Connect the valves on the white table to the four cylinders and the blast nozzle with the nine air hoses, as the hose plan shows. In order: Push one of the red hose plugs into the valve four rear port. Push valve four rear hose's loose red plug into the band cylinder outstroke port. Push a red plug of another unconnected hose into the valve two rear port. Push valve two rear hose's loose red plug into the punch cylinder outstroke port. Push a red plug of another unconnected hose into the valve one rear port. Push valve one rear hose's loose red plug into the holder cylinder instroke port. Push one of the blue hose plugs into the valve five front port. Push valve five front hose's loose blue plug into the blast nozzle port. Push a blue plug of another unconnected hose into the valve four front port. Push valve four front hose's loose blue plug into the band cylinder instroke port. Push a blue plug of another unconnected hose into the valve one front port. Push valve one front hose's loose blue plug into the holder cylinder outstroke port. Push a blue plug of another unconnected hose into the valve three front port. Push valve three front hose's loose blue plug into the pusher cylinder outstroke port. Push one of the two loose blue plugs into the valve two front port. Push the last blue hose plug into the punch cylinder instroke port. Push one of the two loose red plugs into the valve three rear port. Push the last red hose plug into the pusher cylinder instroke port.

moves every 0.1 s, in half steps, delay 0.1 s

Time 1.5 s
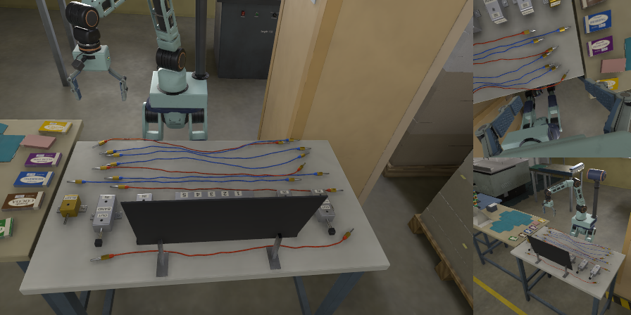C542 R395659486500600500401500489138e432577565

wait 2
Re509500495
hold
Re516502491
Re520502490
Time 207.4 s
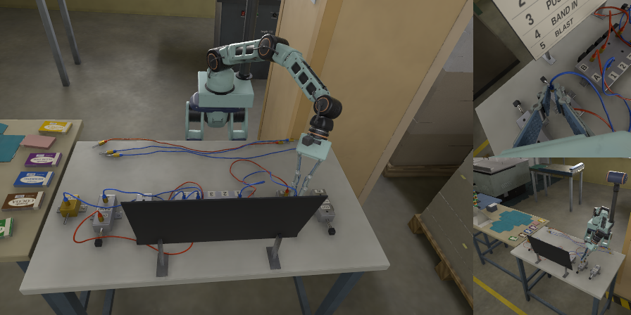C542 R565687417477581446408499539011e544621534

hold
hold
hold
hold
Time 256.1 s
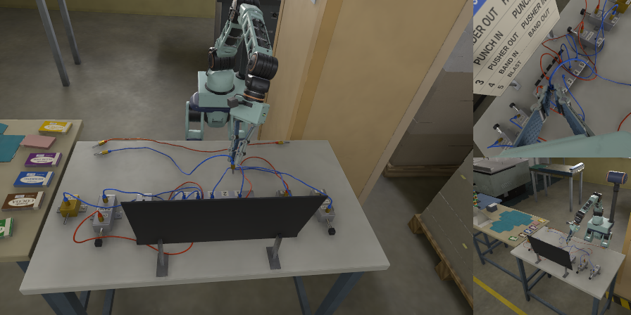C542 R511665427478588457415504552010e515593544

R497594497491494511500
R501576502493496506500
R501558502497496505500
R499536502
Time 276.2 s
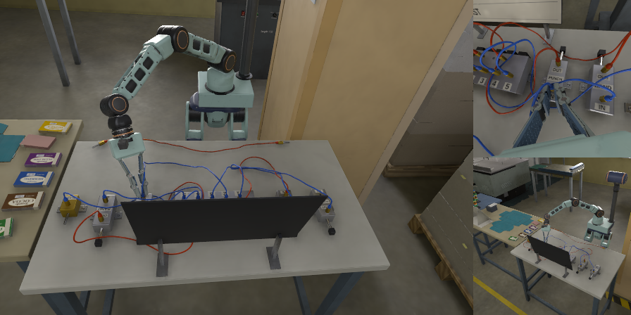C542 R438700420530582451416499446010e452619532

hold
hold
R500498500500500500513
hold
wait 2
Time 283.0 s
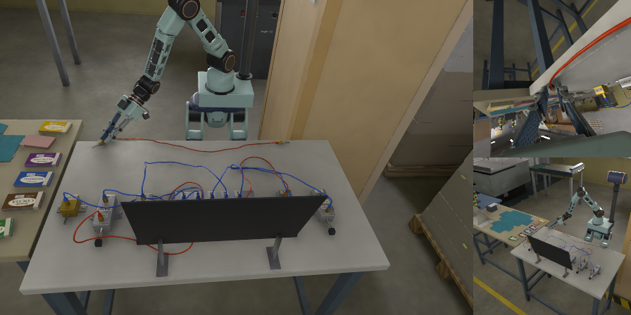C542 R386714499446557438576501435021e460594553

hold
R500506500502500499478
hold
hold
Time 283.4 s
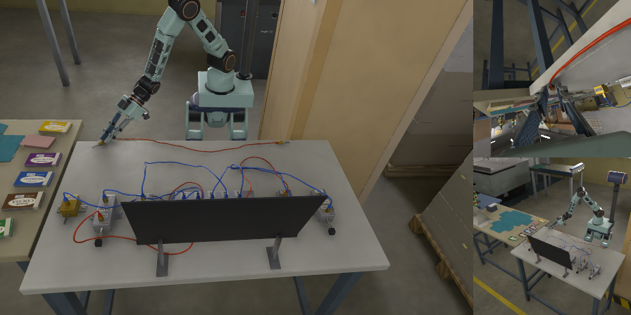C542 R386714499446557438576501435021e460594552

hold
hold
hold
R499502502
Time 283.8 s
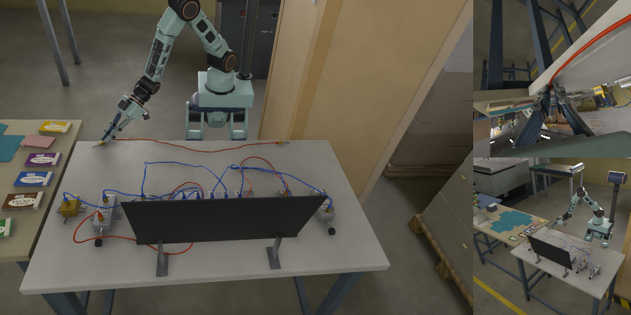C542 R386714499446557438576501435010e460595552

R502488493e518492499
R509470481501502498500e537482500
R515448466501502496500
R520434459501504496500
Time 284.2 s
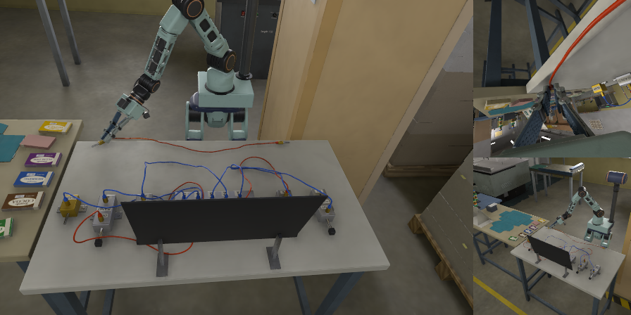C542 R387710496447558439576500434010e464593552

R524424454502506491500
R529418450501508489500
R537416454501512483500
R545416460501516475500
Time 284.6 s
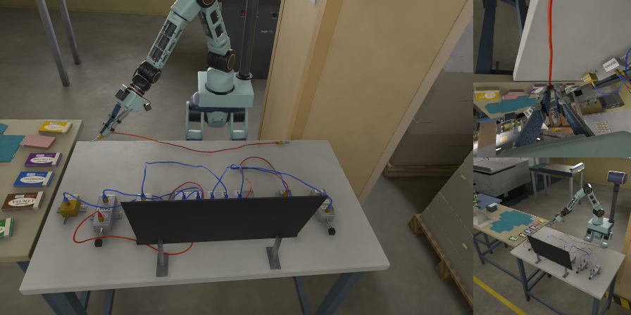C542 R393693486448562442572496430010e475584560

R546416464502520470500
R546416466504520470500
R549418467504520470500e515490529
R551422467502520470500e515494510
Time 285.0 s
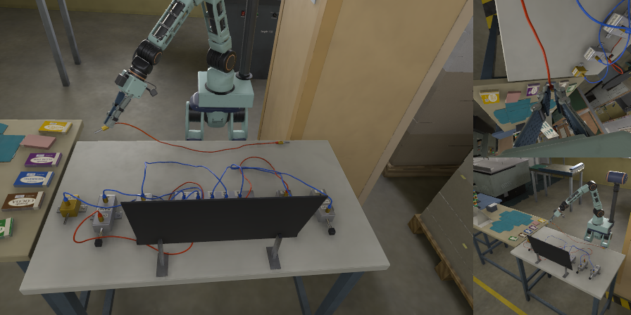C542 R402674478454574451558483420010e480579573

R559430460501520468500
R559444460504520470500
R569466451503520468500
R577486443503520468500
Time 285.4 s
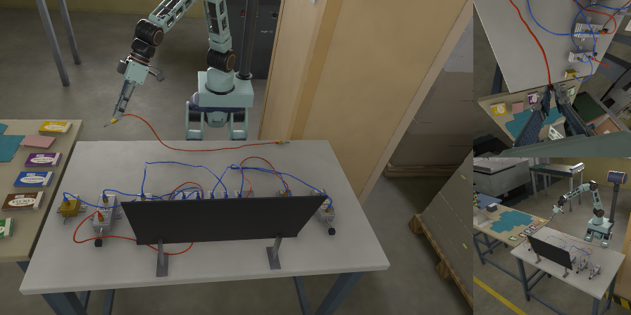C542 R415660469465584459540473412010e482578573

R581498440504520470500
R585500440504520470500
R585502440502520470500
R584502439501520468500
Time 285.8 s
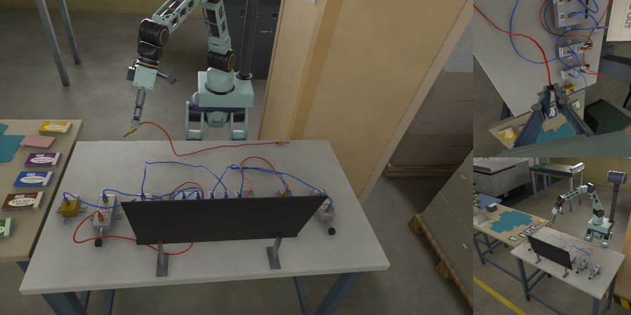C542 R433659456480592465518469407010e480582562

R582502439502520470500
R582500439502520470500
R585500440502520470500
R583502441503520468500
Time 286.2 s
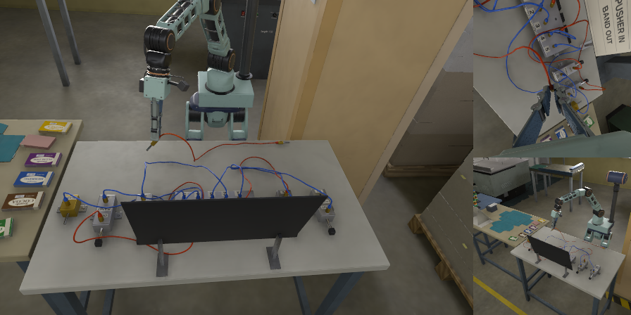C542 R451659442496595469496469405010e479589550

R582500439503520468500
R584500439501522468500
R584500439501522468500
R585500440501520468500
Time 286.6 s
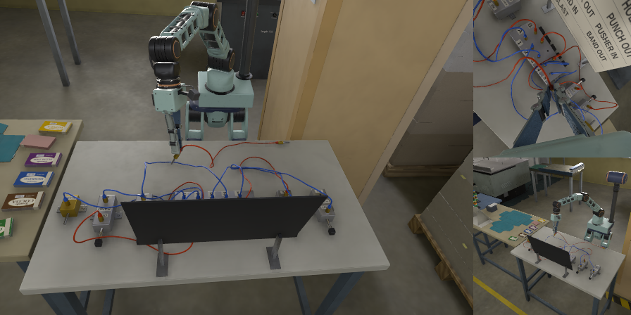C542 R470659429513595471474475407010e479598537

R583506447502520470500
R584512457502520470500
R576526460501520468500
R561544460501520468500
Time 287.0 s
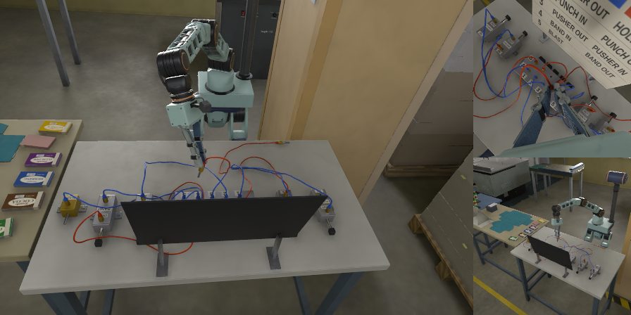C542 R488661418529591469455485412010e481609526

R537568460502518472500
R517582466502516479500
R505586480500512485500
R500580494499508490500
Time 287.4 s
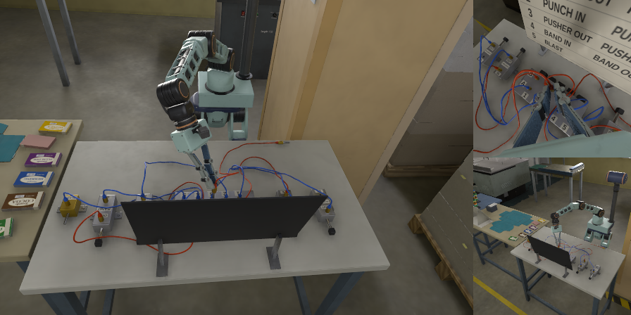C542 R495674411541585467443495418010e479617521

R498564501500506492500
R498546501
R500522500499502498500
R500506500
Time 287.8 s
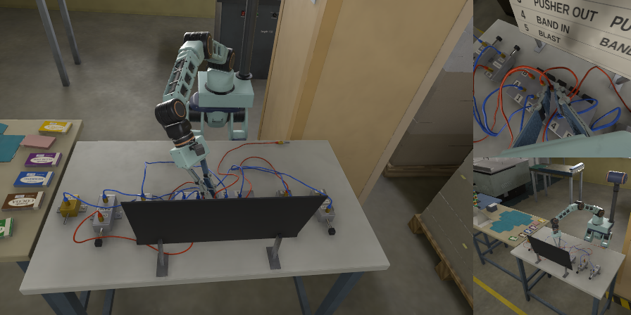C542 R496689410545582465439499421010e476618521

hold
hold
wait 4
R499498502
hold
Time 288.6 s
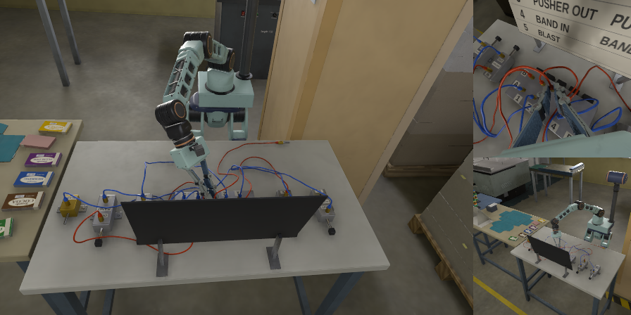C542 R495689410545582464439499421010e476618521

R500498500
hold
R499504498
R499508498498500501500
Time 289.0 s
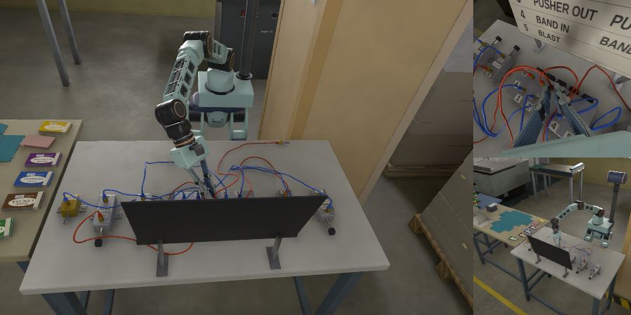C542 R495689410545582464439499421010e476618521

R499510498496498501500
R499508498496500501500
R499510498
R499512498498500501500
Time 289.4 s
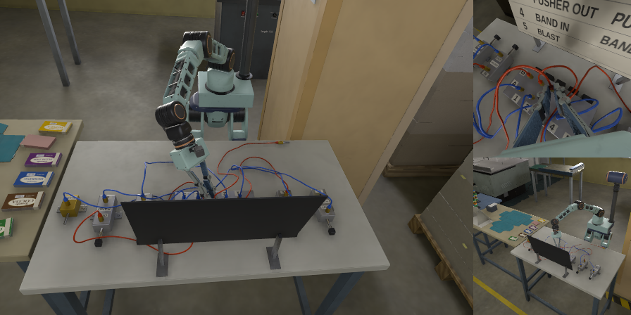C542 R495691410545582463439497421010e475618522

R500512500
R500512500
R502514499
R502520499
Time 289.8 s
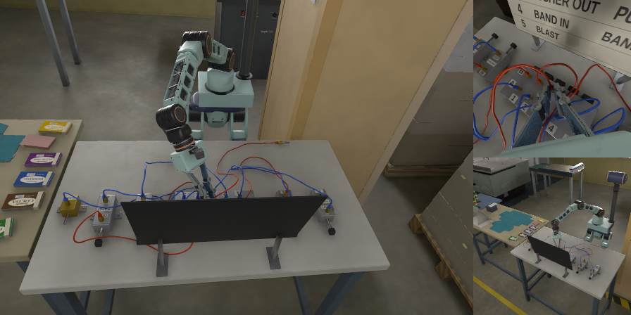C542 R495693410544581462439496421010e475618521

R500522500
R500526500
R500534500502500501500
R500536500
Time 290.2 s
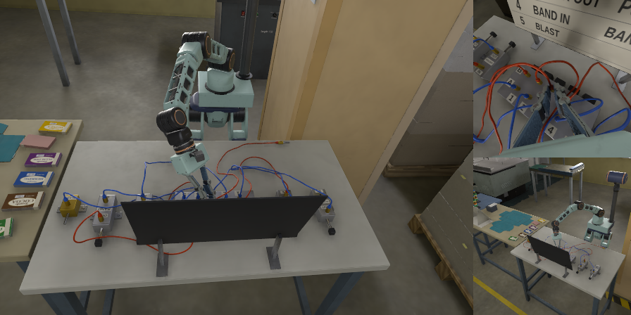C542 R495697410545581462439496421010e474619521

R498540501
R498550501
R498558501
R500560500
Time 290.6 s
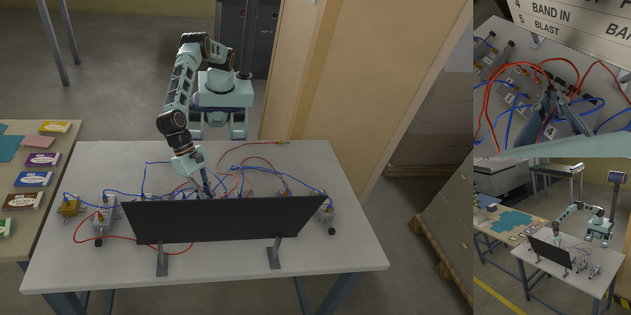C542 R495699410545580461439495421010e473620521

R500554500
R500560500
R500562500
hold
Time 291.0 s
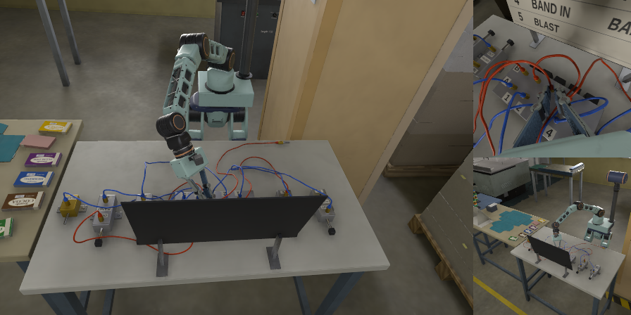C542 R495700410546579459439495421011e472621521

R500552500
R500530500
R500514500
R500502500
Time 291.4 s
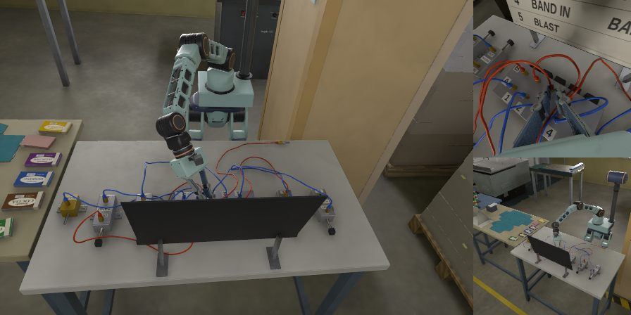C542 R495700410546580460439495421011e473620521

R500496500
hold
hold
R500496500500500500513
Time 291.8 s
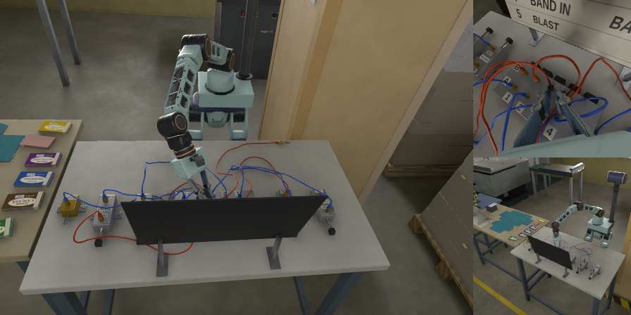C542 R495700410544582463439496421010e474620520

hold
hold
hold
R496492501
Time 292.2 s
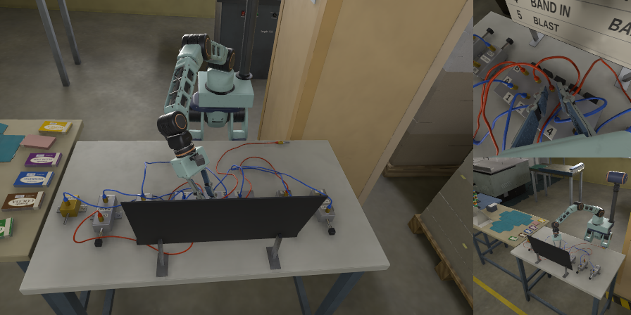C542 R495699410544582463439496421024e474620520

R493474506
R490450509
R488430510
R488414510
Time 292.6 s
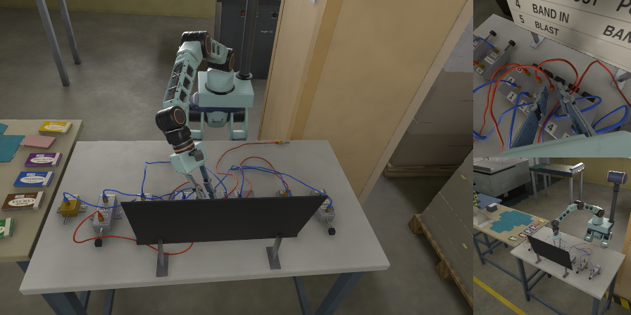C542 R494694411544582462439496421024e474617522

R488406510
R491400511502500499516
R493400510504504499500
R502414516512510497500
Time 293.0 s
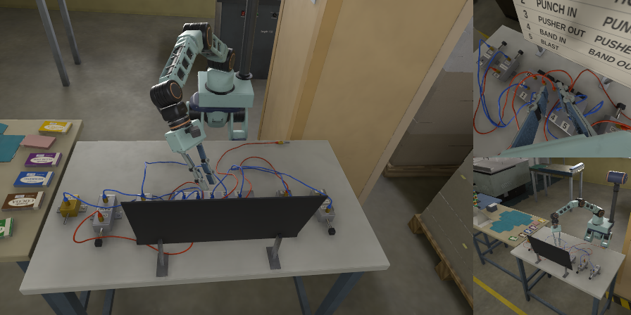C542 R491673413544582463439497421026e475612526

R513440525519518495500
R523466537525522493500
R531484549527524492500
R537494558527524492500e530456531
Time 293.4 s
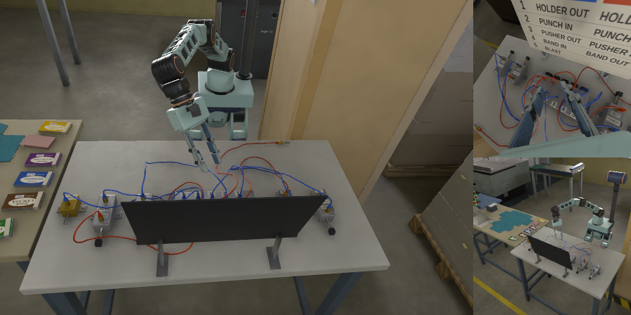C542 R494659418542585468430508429040e478609527

R543500563527524492500e531454537
R541500565527524494500
R540500566527524494500
R542500567527524492500
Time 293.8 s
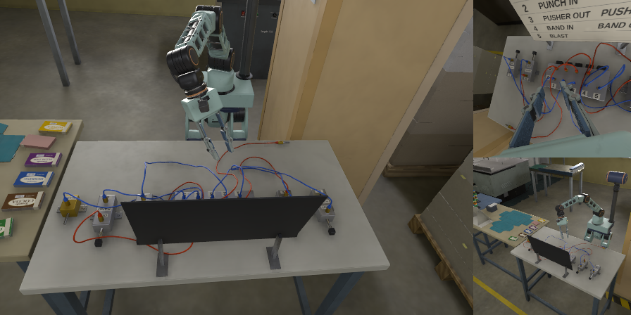C542 R502658431542588477419525447040e484599535

R541502565527524492500
R543502565527524494500
R543500565527524494500
R544500567529524492500
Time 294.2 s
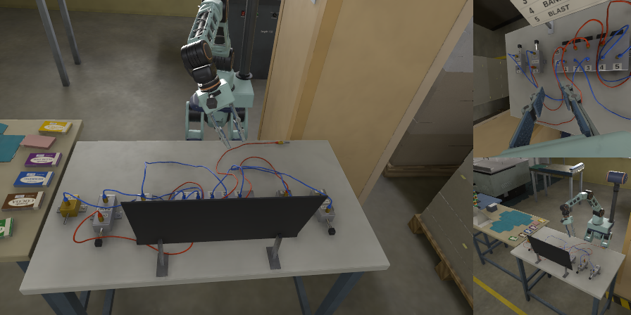C542 R512659446543589486412538470040e489591543

R542500567529524492500
R541500565527524494500
R541498565527524494500
R541498565527524492500
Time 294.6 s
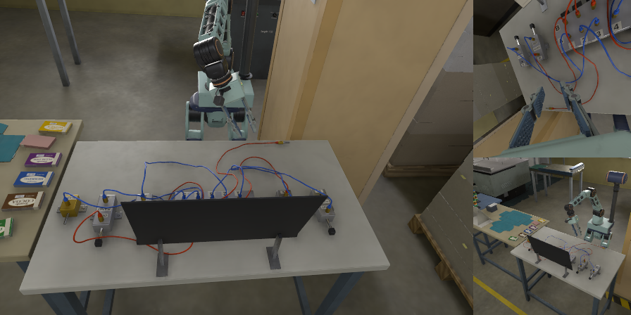C542 R521659460546589496411546496040e492586551

R541500563527524492500
R541500563527524492500
R541500565527524494500
R543500565527524494500
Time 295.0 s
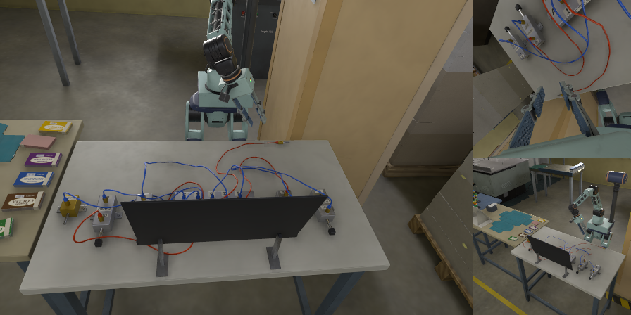C542 R530658474551586504416549522040e495582558

R541500565527524492500
R541500565527524492500
R541500563527524492500
R540508559527524492518
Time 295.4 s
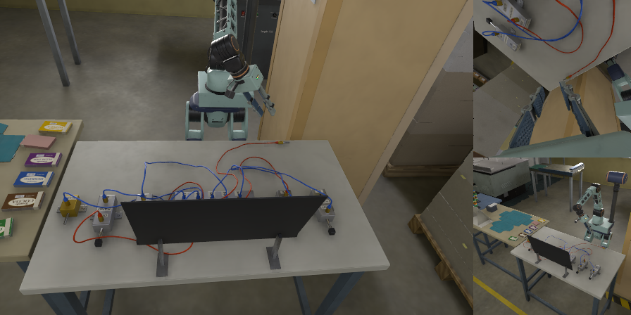C542 R540658489557582510425546547040e496579567

R536518554527524492500
R530534546527524492500
R522552535527526494500
R518564528527526494500
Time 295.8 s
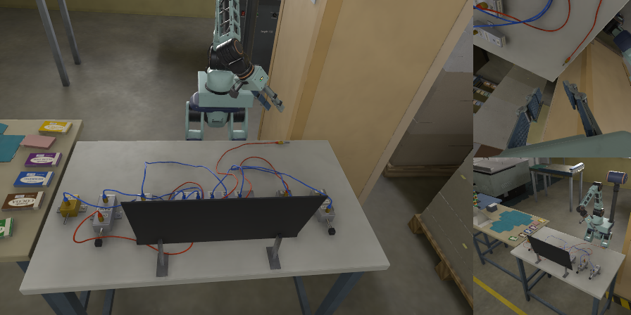C542 R548662500564576514439539569058e497577572

R518568526527524492500
R518568526527524492500
R515568525525526493500
R516570527526526495500
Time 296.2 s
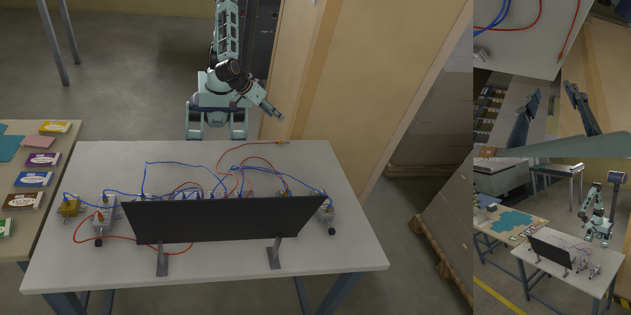C542 R552677507571569516455526586058e497579568

R515570525526524495500
R514568519525524493500
R510562514523522493500
R505552509520518496500
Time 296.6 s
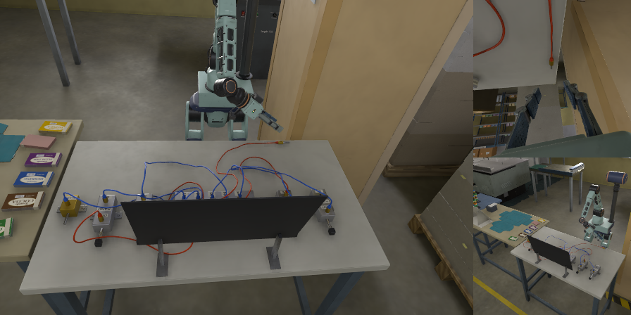C542 R556692512577562515474510596058e497582559

R501538504514514498500
R500524500508508498500
hold
hold
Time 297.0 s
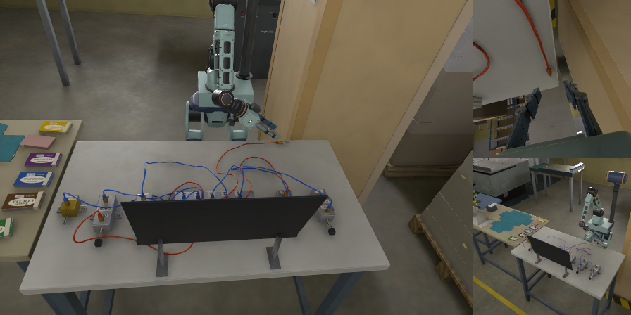C542 R556701513580558513484499599058e496586551

hold
hold
R502508501500502500464
R507514502500504500500
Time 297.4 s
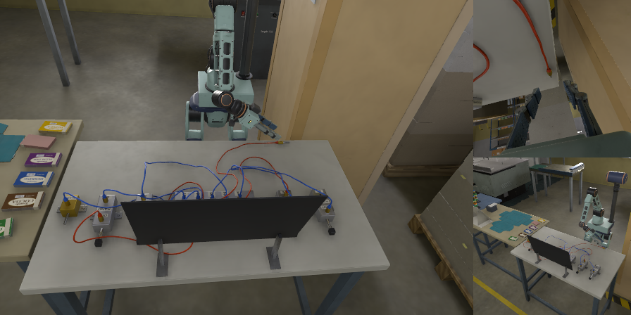C542 R556701513580558513484499599058e496586551

R511518503500504500500
R511522503498504501500
R511526503500506500500
R509528502
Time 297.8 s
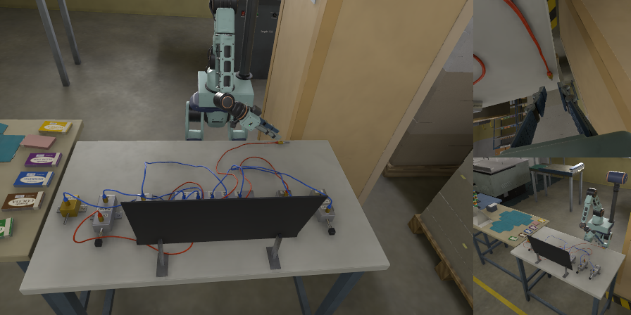C542 R558705514581558511487499599023e497587549

R504526501
R502524499498502501500
R500520500
R500516500
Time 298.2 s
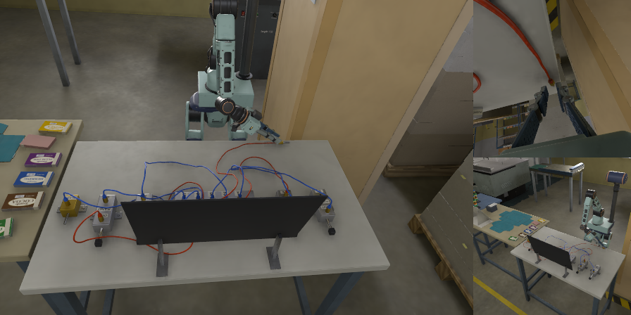C542 R560711514581558509489500599022e497590544

R500516500
R500514500
R500508500
R500504500501500502500
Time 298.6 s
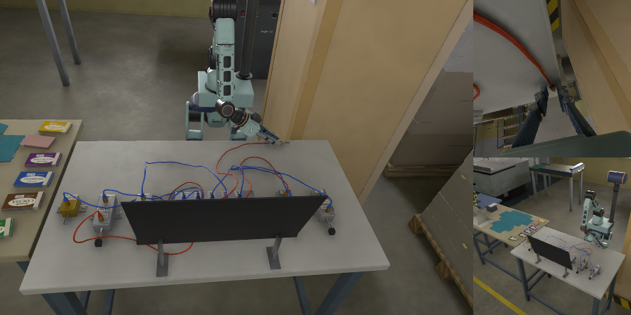C542 R560714514581558509489500599022e496592542

hold
R500504500501500502490
R500504500500500500490
R500504500500500500490
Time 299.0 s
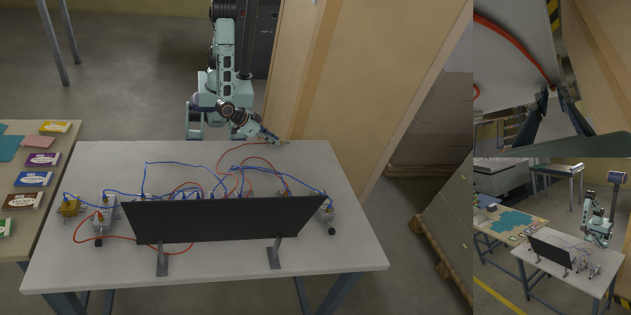C542 R560714514581558509489500599021e497592542

R498504501501500502488
hold
hold
hold
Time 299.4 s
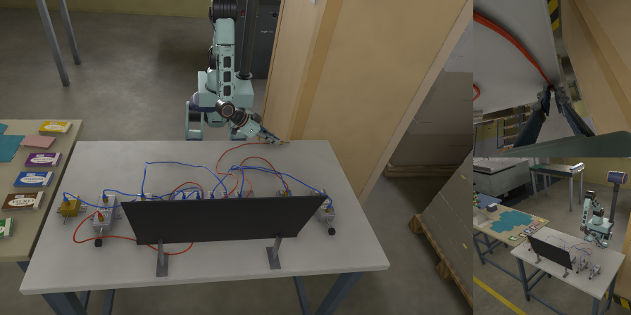C542 R560714514581558509489500599011e497592542

hold
R500494500499498502500
R500474500497496505500
R503448495493494510500
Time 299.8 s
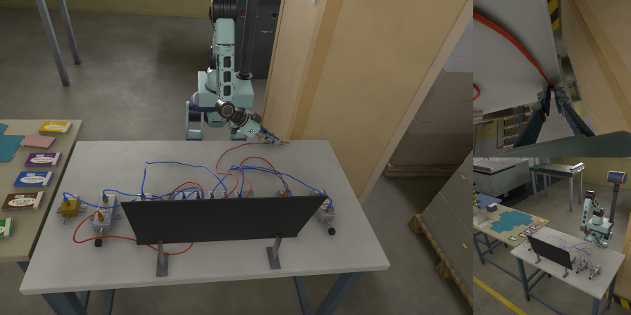C542 R560714514581558509489500599010e497592542

R507430488488490516500
R513424480485486519500
R517422470483482521500
R517422464480482524500
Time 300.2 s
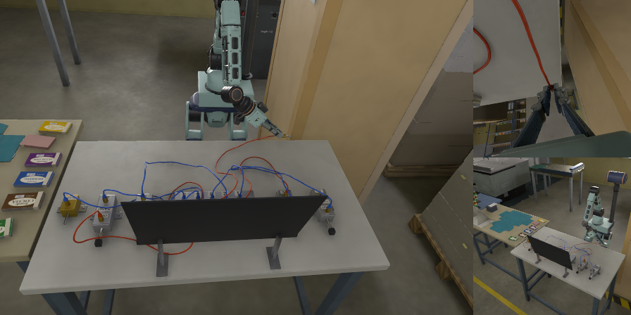C542 R561700511573568509482507598010e500583557

R517422464478482525500
R519422465480482524500
R519424463480482524500
R518426462480482524500
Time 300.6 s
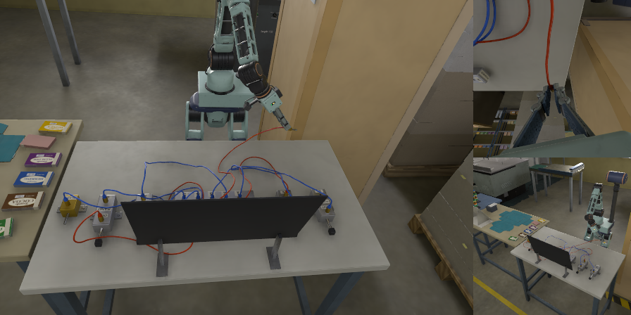C542 R565683503557582507466516593010e503578569

R517424464478482525500
R518428462478482525500
R521434457478482525500
R524452447480482524500
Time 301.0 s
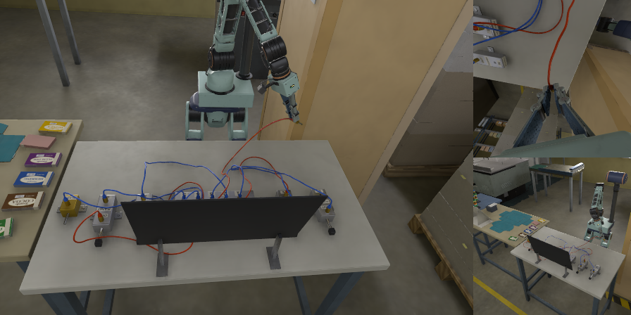C542 R568666495540592500450522584010e506578572

R531474435480482524500
R535492428480482524500
R538500423478482525500
R538502421477482523500
